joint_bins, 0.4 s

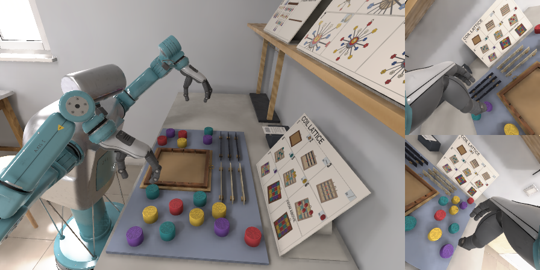R joints 151 73 -78 115 97 -102 42, 484 -344 229, 0 0 -100, 100 1 0, 61, tips 15 9 124, 21 84 126, 4 85 125. L joints 152 23 -83 84 91 -99 62, 584 91 282, 0 0 -100, -100 -1 0, 61, tips 15 -8 124, 21 -84 126, 4 -85 125. Torso joints 72. Base. Camera 690 -771 616, -8 86 -51, 100 10 1

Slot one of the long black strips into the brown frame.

110 124 119 131 112 152 131 71 128 138 128 128 115 128 128 115 128 111 136 113 140 115 151 131 71 128 118 128 128 141 128 128 141 128 128 128 128 128
